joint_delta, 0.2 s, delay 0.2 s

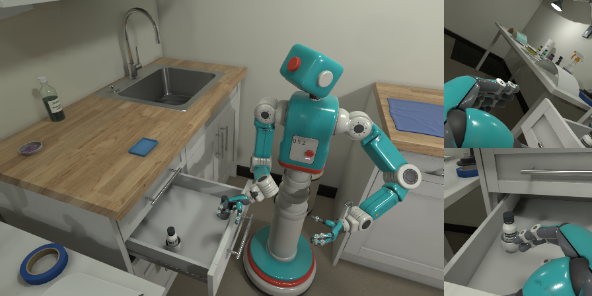R joints 11 1 -18 111 -54 -84 126, 386 -182 779, 82 -12 -57, -14 -99 0, 53, tips 10 -1 82, 15 63 83, 5 63 83, -7 27 43, -14 26 39. L joints 22 56 -55 103 36 22 99, 339 77 792, 10 -99 0, -99 -10 1, 63, tips 10 8 81, 14 -69 82, 3 -70 83, -8 -70 80, -19 -69 68. Torso joints 256. Camera 924 -5 1451, -77 -28 -58, -35 94 0

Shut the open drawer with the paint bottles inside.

R505479333358432414702500i500500500m500500500r500500499l500500500 L500501501502501499500500
